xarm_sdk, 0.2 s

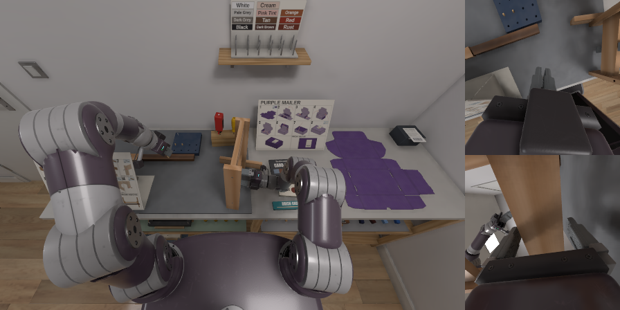R 453 -26 107, 20 98 0, -1 0 -100, 94. L 479 258 280, 33 -18 -93, -49 -87 -1, 6. Base. Head -1 53. Camera 17 -1 866, 60 -1 -80, -2 -100 0
right.set_servo_cartesian([453.1, -26.2, 106.6, -90.2, 0.5, -11.3])
right.set_gripper_position(849)
left.set_servo_cartesian([478.6, 258.5, 279.7, -179.3, -22.1, -29.9])
left.set_gripper_position(56)
base.move(0.0, 0.0, 0.0)
head.move(-1.3, 53.0)

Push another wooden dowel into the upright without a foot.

right.set_servo_cartesian([453.1, -26.1, 107.0, -90.3, 0.5, -11.5])
right.set_gripper_position(524)
left.set_servo_cartesian([478.4, 258.4, 279.9, -179.3, -22.1, -29.9])
left.set_gripper_position(4)
